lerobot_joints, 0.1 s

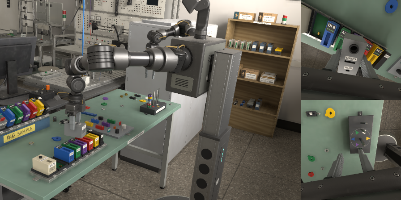R joints 110 42 -119 108 -71 9 50, 504 -321 243, 0 0 -100, -97 -24 0, 39. L joints 105 72 -124 104 -70 0 -42, 416 527 163, 0 0 -100, 30 -95 0, 48. Torso joints 805. Base. Camera -518 1531 761, 45 -84 -31, -86 -50 9
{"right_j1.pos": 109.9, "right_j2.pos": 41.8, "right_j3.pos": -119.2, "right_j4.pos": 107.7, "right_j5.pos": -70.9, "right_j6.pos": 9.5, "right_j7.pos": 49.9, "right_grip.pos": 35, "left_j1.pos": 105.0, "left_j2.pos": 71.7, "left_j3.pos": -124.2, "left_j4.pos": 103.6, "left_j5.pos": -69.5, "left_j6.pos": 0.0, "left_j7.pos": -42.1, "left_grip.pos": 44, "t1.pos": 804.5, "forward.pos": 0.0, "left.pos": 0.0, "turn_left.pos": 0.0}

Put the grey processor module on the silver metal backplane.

{"right_j1.pos": 109.7, "right_j2.pos": 41.8, "right_j3.pos": -119.3, "right_j4.pos": 107.6, "right_j5.pos": -70.7, "right_j6.pos": 9.2, "right_j7.pos": 49.9, "right_grip.pos": 35, "left_j1.pos": 105.7, "left_j2.pos": 75.6, "left_j3.pos": -125.0, "left_j4.pos": 93.1, "left_j5.pos": -69.9, "left_j6.pos": 2.6, "left_j7.pos": -63.2, "left_grip.pos": 35, "t1.pos": 806.6, "forward.pos": 0.0, "left.pos": 0.0, "turn_left.pos": 0.0}
